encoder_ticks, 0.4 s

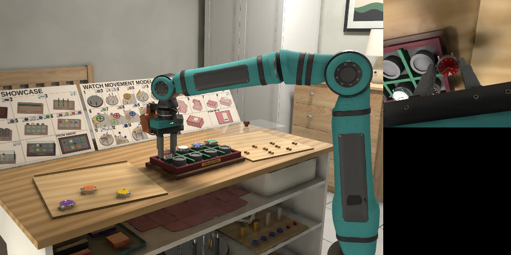R joints -5 2 100 0 78 26, 669 54 88, 0 1 -100, 37 93 1, 43. Base. Camera 47 1175 485, 42 -88 -23, -90 -43 1
1992,2065,3190,2053,2932,2349,43,0,0,2048

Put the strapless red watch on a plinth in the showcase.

2045,2040,3228,2050,2921,2334,40,0,0,2048
